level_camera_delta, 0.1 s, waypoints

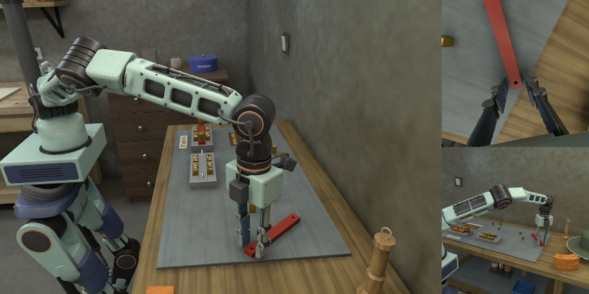R 52 478 521, 0 100 0, 68 0 -73, 34. Base. Camera 517, -1 44 90, 100 3 0

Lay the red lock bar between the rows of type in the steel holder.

R500500500500502500477 B500500500
